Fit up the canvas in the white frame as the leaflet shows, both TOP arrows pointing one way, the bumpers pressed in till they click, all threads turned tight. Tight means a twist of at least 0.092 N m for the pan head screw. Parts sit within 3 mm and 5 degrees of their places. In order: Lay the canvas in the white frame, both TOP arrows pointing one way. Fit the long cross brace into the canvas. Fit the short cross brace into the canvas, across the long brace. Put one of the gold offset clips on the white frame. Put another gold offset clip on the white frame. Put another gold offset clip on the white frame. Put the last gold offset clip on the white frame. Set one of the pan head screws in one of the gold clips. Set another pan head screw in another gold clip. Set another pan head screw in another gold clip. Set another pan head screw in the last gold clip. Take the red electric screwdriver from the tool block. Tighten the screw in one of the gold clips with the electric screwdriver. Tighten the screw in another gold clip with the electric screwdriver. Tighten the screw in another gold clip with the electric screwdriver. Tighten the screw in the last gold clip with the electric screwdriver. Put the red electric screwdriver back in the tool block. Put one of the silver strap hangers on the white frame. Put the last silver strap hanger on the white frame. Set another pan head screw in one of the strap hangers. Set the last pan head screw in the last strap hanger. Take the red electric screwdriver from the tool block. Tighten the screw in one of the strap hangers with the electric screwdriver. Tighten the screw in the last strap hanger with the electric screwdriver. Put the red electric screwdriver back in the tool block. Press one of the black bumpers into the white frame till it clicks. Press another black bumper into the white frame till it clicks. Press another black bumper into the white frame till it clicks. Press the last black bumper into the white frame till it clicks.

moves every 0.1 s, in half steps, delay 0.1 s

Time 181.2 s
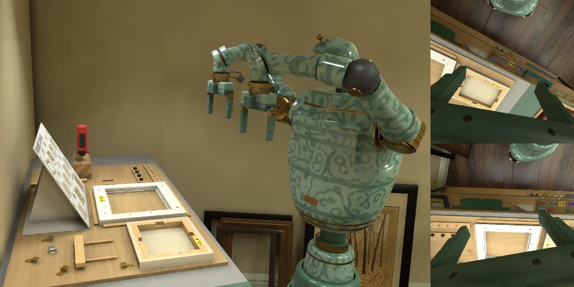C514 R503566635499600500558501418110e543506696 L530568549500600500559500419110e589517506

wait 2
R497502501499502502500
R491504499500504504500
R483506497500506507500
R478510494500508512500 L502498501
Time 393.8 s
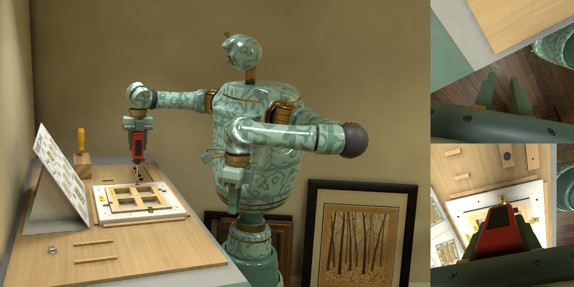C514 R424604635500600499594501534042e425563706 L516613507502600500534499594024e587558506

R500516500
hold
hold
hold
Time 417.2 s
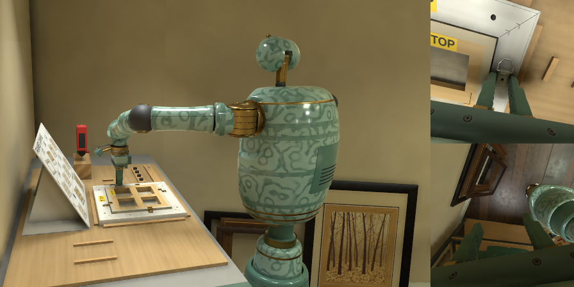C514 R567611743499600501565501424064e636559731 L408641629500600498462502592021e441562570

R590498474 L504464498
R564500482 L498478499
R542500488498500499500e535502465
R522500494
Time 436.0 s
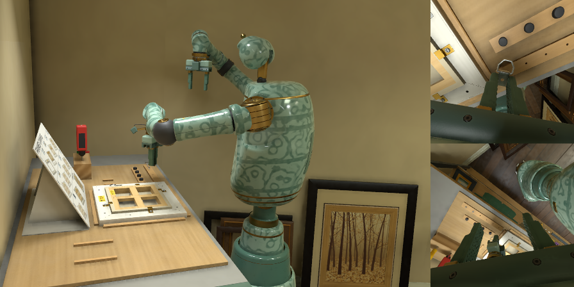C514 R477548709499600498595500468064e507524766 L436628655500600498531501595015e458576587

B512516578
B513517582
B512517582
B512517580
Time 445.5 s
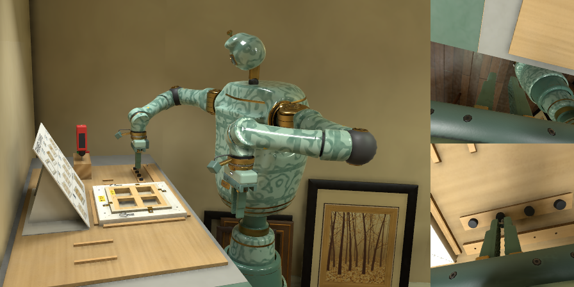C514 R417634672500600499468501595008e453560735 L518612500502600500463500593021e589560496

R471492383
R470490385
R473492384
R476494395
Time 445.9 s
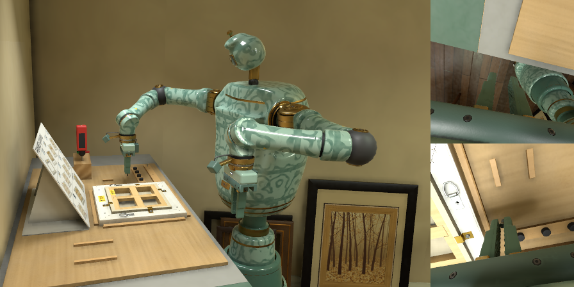C514 R410633647500600499468501595008e436558715 L518612500502600500463500593021e589560496

R479498409
R486504438
R490510466
R495510488
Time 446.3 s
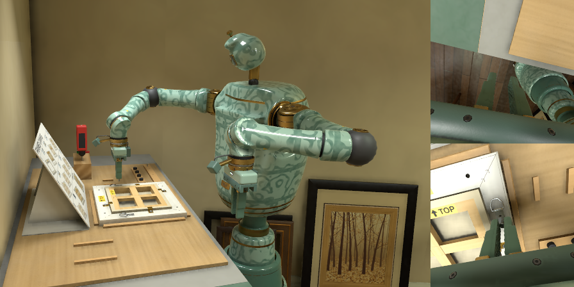C514 R406633631500600499468501595008e428558697 L518612499502600500464500593021e589560496

hold
hold
hold
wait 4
R504502505
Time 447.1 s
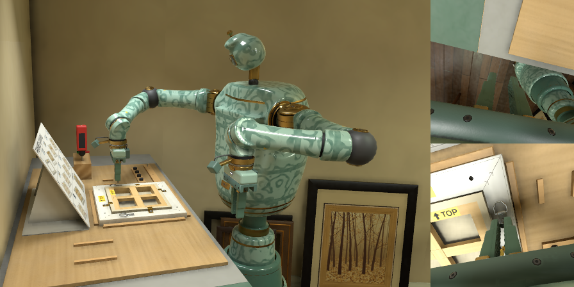C514 R406634630500600498468501595008e428559696 L518612500502600500463500593021e589560496

R506504506
R504504505
hold
hold
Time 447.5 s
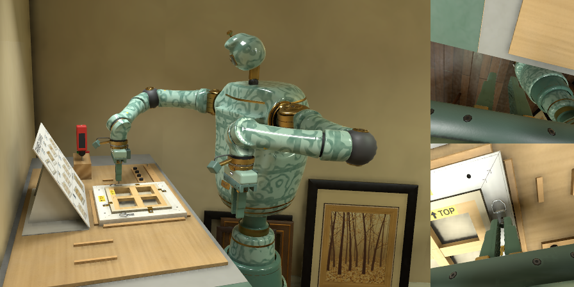C514 R406635631500600499467501595008e428560697 L518612500502600500463500593021e589560496

hold
R503500499
R503502499
R501506498
R500510500
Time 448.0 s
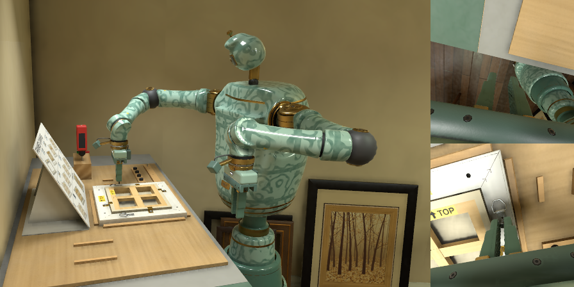C514 R407635630500600499468501595008e428560697 L518612500502600500463500593021e589560496

R500512500
R502510501
R502506501
hold
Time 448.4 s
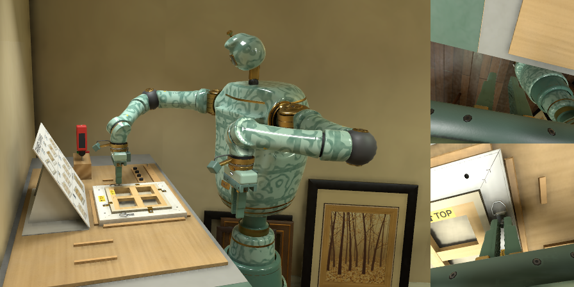C514 R407637630500600499468501595008e428561696 L518612500502600500463500593021e589560496

hold
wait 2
R500498500500500500516
hold
hold
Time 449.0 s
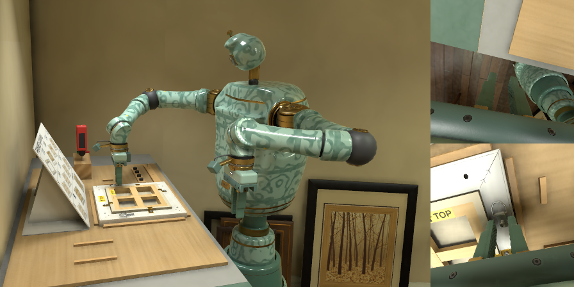C514 R407637630500600499468501595024e428561696 L518612500502600500463500593021e589560496

hold
R502492501
R502478501
R502470508
R505474524
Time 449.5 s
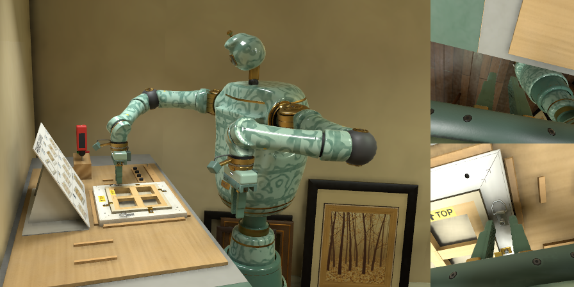C514 R407636630500600499467501595024e428560696 L518612500502600500463500593021e589560496

R511484555500500500503
R518494592
R523500618
R526504629
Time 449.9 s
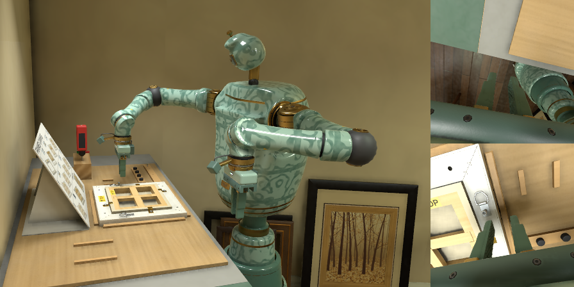C514 R409632641499600498468501595027e432558708 L518612499502600500463500593021e589560496

R528506633
R527506635
R528506637
R527506635
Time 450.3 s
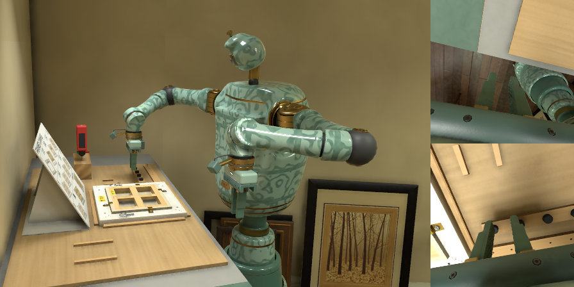C514 R416633672499600498467502595027e454560736 L518612500502600500463500593021e589560496

R527508635
R524510637e610512558
R517514629e595510544
R510522617e573508529
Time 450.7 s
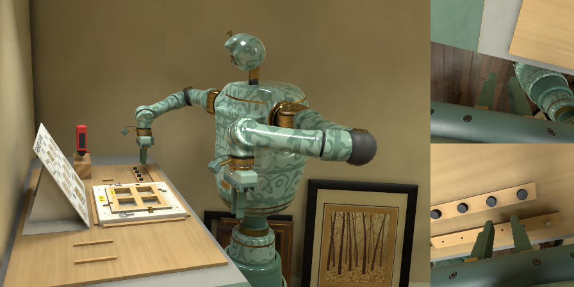C514 R421635697499600498467502595027e471561746 L518612500502600500463500593021e589560496

R504530591e545504515
R500536551
R498530520
R498516503
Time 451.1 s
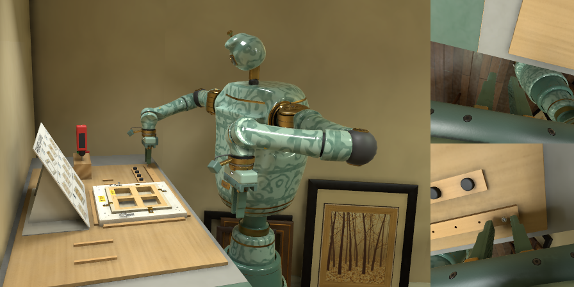C514 R422641716499600498468502595027e482563750 L518612500502600500463500593021e589560496

hold
hold
hold
hold
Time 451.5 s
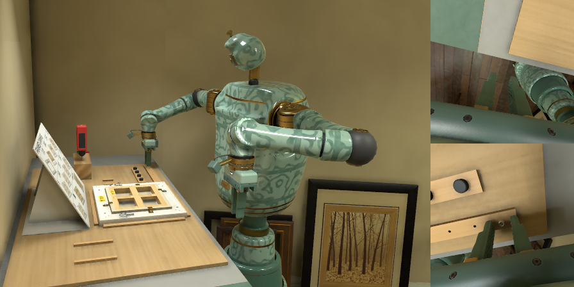C514 R422643716499600499468501595027e481563750 L518612500502600500463500593021e589560496

hold
R501500498
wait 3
R500500500500502500473
hold
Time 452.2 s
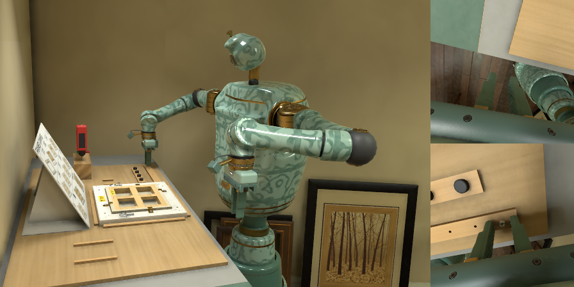C514 R422643716499600499468501595021e481563750 L518612500502600500463500593021e589560496

R500498500500500500500
hold
R500492500
R500480500
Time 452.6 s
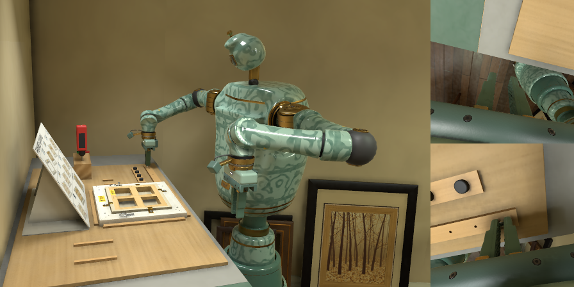C514 R422642716499600499468501595008e481563750 L518612500502600500463500593021e589560496

R502472492
R503472479
R503476451
R506482415 L500500500
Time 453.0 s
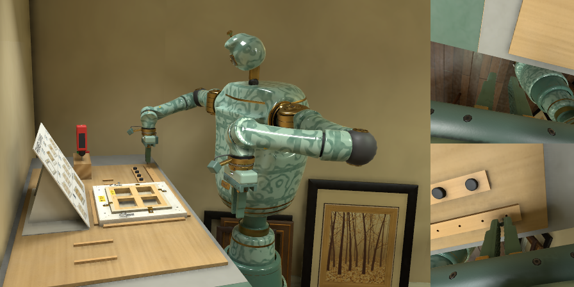C514 R422637713499600499468501595008e482562750 L518612500502600500463500593021e589560496

R508484388
R510486373
R512486370
R512488370
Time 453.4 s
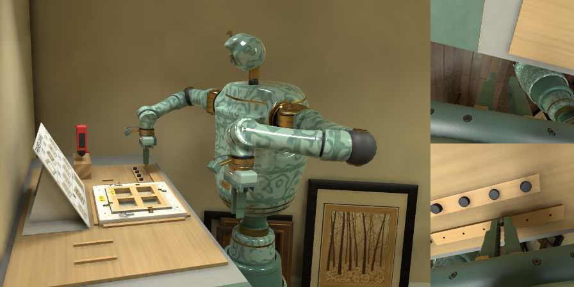C514 R424634689499600499468500595008e469561745 L518612500502600500463500593021e589560496

R512488370
R510486369e399482415
R511486367e403478401
R509486371e414484394
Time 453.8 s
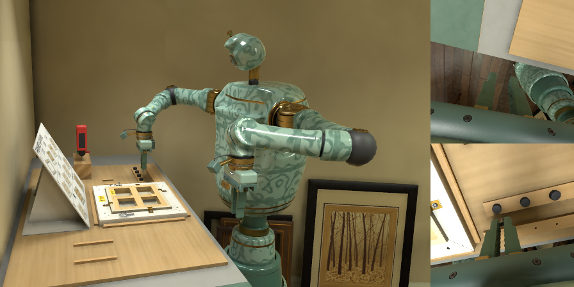C514 R426631661499600499468500595008e448559731 L518612500502600500463500593021e589560496

R512492370e425496384
R511494367e436496381
R511496367
R509498366
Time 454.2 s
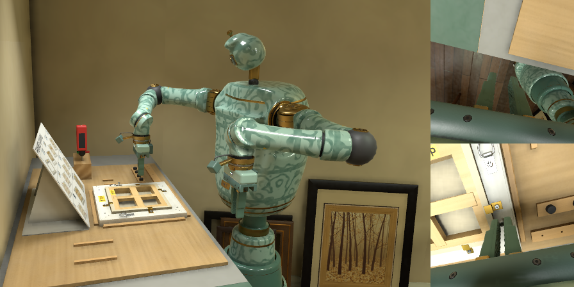C514 R428630630500600500468500595008e429557700 L518612500502600500463500593021e589560496

R509500366
R511502367
R511502367
R509504366
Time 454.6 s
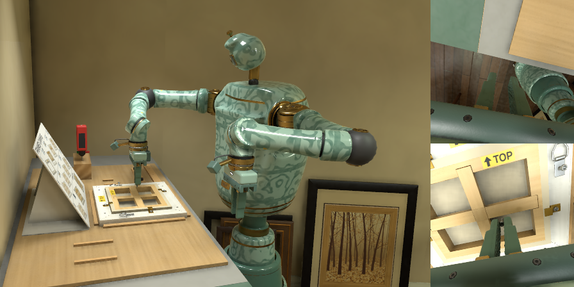C514 R430630603500600500468500595008e425559672 L518612500502600500463500593021e589560496

R509504366
R508502368
R509502375
R508504384
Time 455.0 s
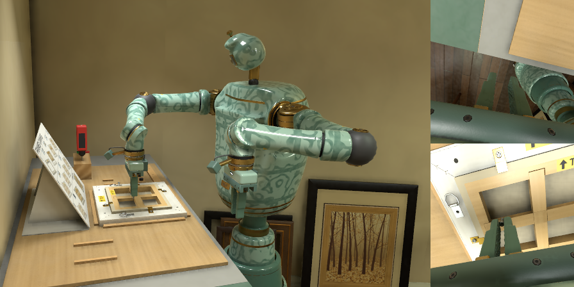C514 R431631578501600500468500595008e428561651 L518612499502600500463500593021e589560496

R507508406
R503514439
R498514471
R496508491
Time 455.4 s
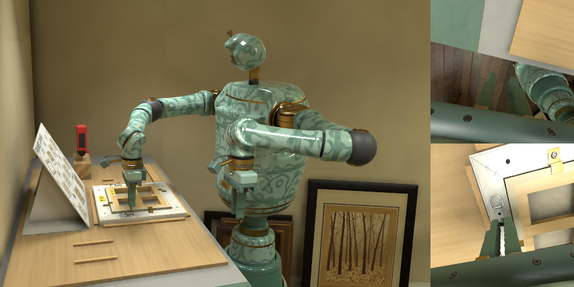C514 R433633561501600499468501595008e437564632 L518612499502600500463500593021e589560496

hold
hold
hold
R499502502
R497506501
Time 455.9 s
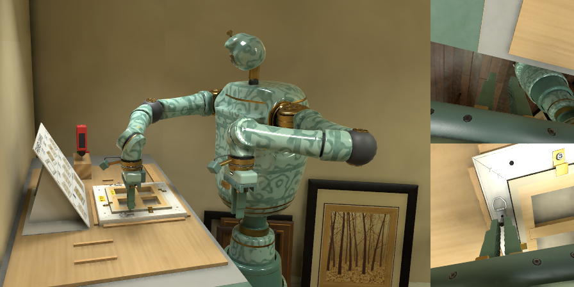C514 R433634560500600499468501595008e438565631 L518612499502600500463500593021e589560496

R498506499
hold
hold
hold
hold
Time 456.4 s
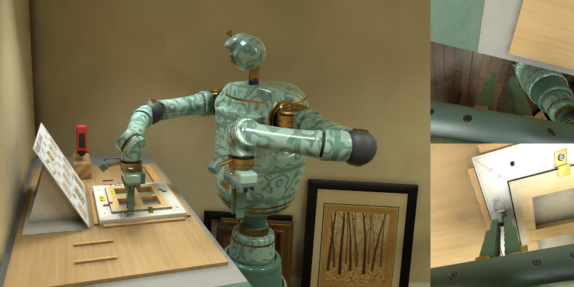C514 R432635560500600499468501595008e438565631 L518612500502600500463500593021e589560496

R501498503
hold
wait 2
R503500502
R503502502
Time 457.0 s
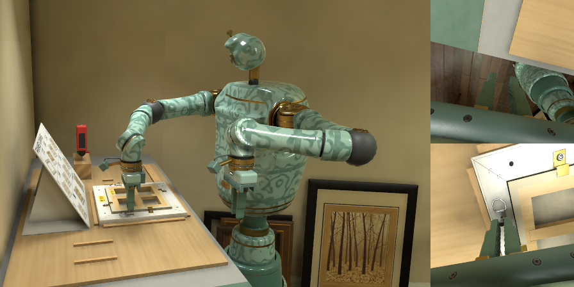C514 R432635560500600499468501595008e438565631 L518612500502600500463500593021e589560496

hold
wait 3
R502500501
R502504501
R502508501
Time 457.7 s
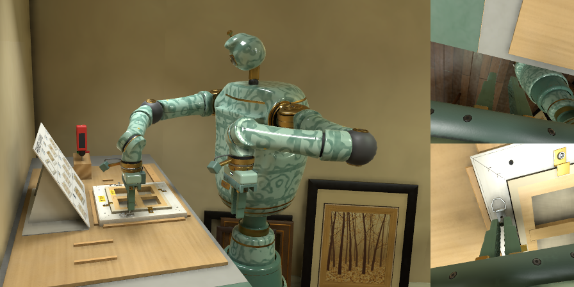C514 R433635561500600499468501595008e438566631 L518612500502600500463500593021e589560496

R500510500
R500508500
R500506500
hold
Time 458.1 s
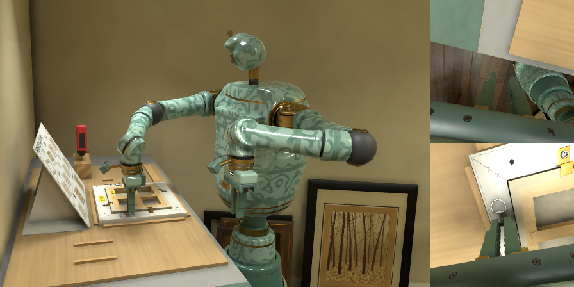C514 R433637560500600499468501595008e439567631 L518612500502600500463500593021e589560496

R501500503
hold
hold
R500498500500500500516
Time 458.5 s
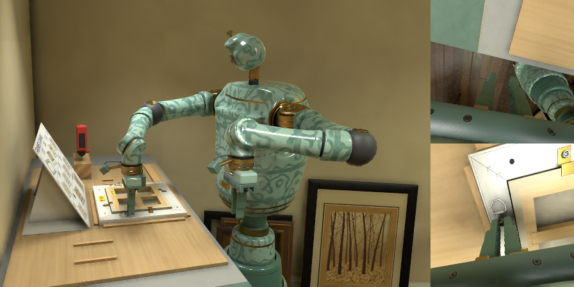C514 R433638561500600499468501595008e438567631 L518612499502600500463500593021e589560496

hold
hold
hold
R502498501
R502486501
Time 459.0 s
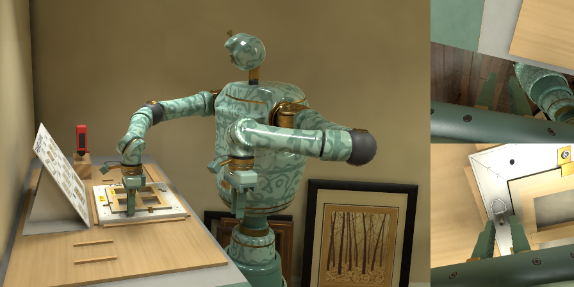C514 R433638561500600499468501595024e438567631 L518612500502600500463500593021e589560496

R500470504
R493464512
R485462526500502500540
R468456553500518500540
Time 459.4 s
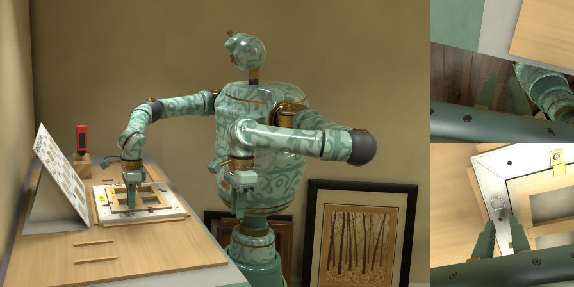C514 R432633562500600499468501595024e437564632 L518612499502600500463500593021e589560496

R453448579500536500527
R440442597500544500500
R438440605501544498500
R437438607501544498500
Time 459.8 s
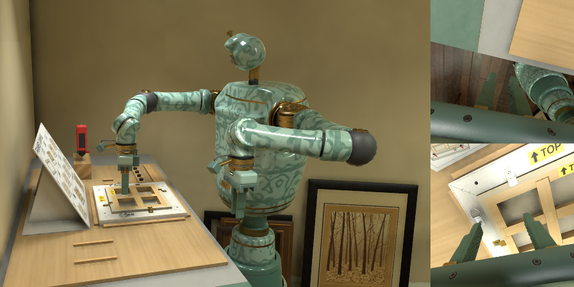C514 R424622576499600498488502599066e429557648 L518612500502600500463500593021e589560496

R437440607503542499500
R436440608503542499500
R436440608501542498500
R437438607500544500500
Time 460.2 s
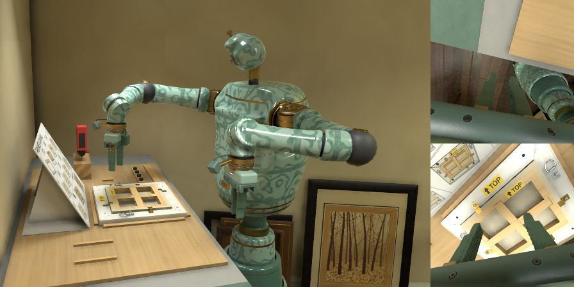C514 R411610598499600498518502598066e425550669 L518612500502600500463500593021e589560496

R437438607502544501500
R437440607503542499500
R434442607501542498500
R430446607500544500500
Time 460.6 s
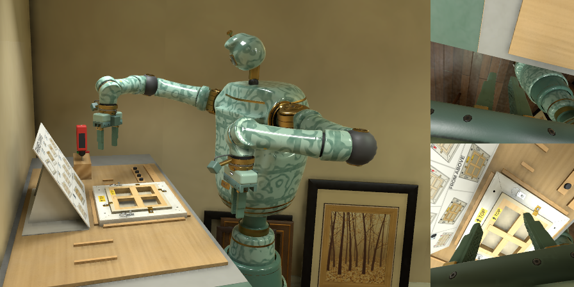C514 R398597621499600498547502588066e427544687 L518612500502600500463500593021e589560496

R425452607502544501500
R418458607502544501500
R415466605502542501500
R412476601500542500500
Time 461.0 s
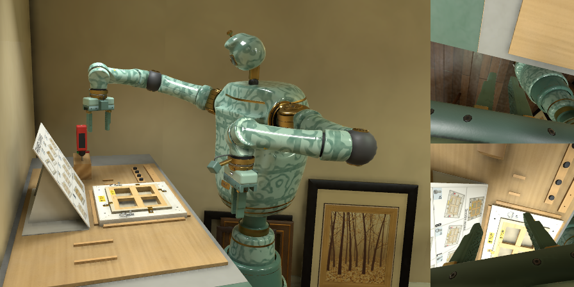C514 R383587643499600498572502569066e430541698 L518612500502600500463500593021e589560496

R412482597501542498500
R417486590502542501500
R429492577503538502500
R450502557502526501500
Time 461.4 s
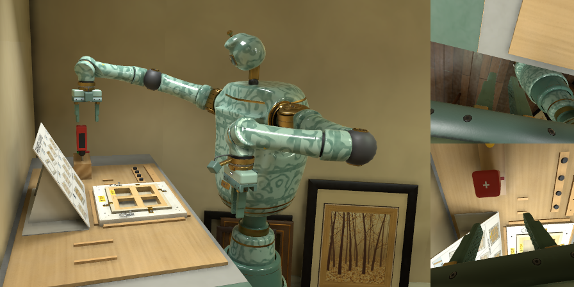C514 R365583663500600497589501545066e430539695 L518612500502600500463500593021e589560496

R468510535
R483508518
hold
hold
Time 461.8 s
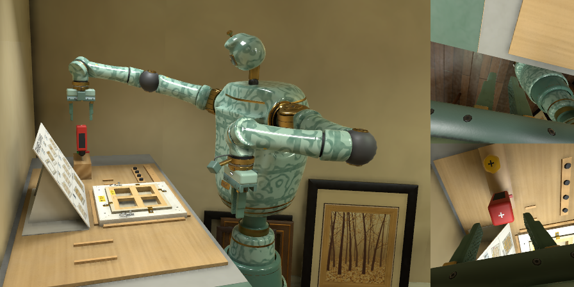C514 R358584672500600498594501534066e428541688 L518612500502600500463500593021e589560496

hold
R500534504
R497570505
R497590505
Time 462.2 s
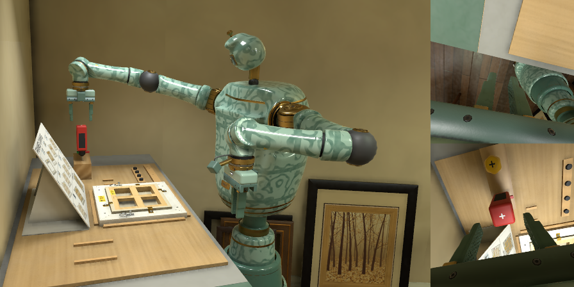C514 R358587672499600498594501535066e428542689 L518612499502600500463500593021e589560496

R498588503
R502572501
R502552501
R500526500
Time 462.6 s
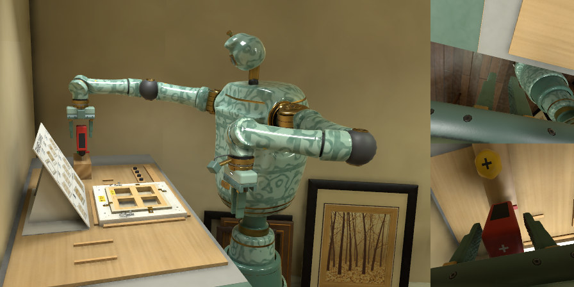C514 R357605673499600499594501534066e427551693 L518612500502600500463500593021e589560496

R500508500499500502460
R501498498501500503460
R502498501500500500460
R500498500500500500490
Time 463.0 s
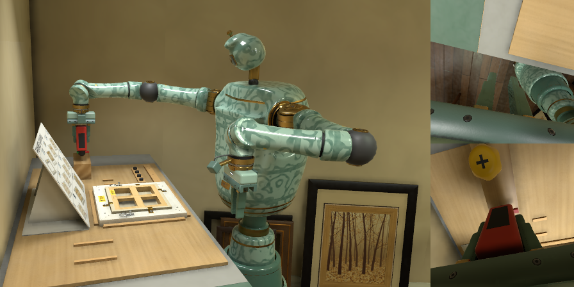C514 R357608673498600499594502534041e427553693 L518612500502600500463500593021e589560496

R500494500500500500490
R500466500500500500490
R502434501
R502416501
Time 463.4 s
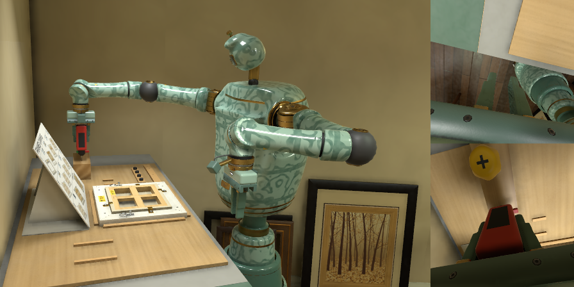C514 R357606673499600498594501534042e427551693 L518612500502600500463500593021e589560496

R503416499
R508430491
R515450479
R534472455
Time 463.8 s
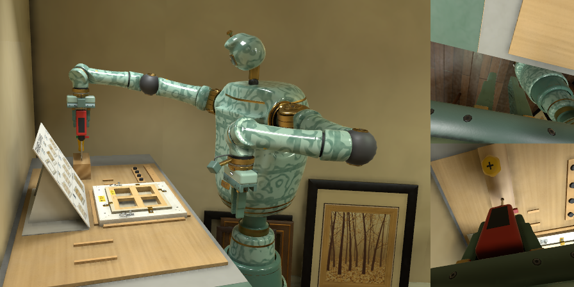C514 R358590672499600498594502534042e428543691 L518612500502600500463500593021e589560496

R551486430
R565498410
R573502397
R576506391
